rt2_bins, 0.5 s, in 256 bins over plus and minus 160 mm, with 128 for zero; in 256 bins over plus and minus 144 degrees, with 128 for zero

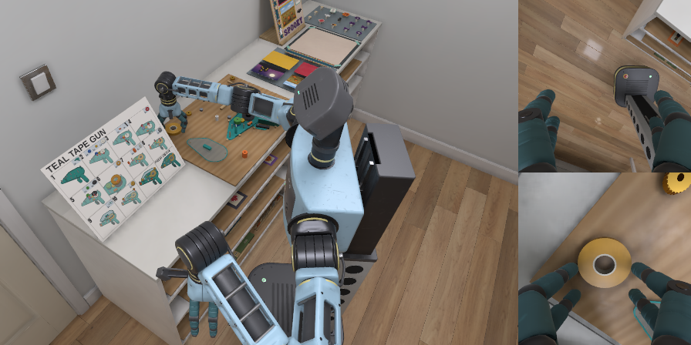R 563 -490 38, 0 0 -100, -97 -26 0, 61, tips 18 -39 131, 19 39 131, -19 39 131, -19 -39 131. L 303 329 297, 0 0 -100, 0 -100 0, 112, tips 19 66 131, 19 -66 131, -19 -66 131, -19 66 131. Base. Camera 227 640 1064, -2 -66 -75, -100 -3 6

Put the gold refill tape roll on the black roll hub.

0 128 129 126 128 128 128 125 128 132 128 128 128 128 128 124 128 128 132 128 128 128 128 128 128 128 0 128 128 128 128 128 128 128 128 128 128 128 128 128 128 128
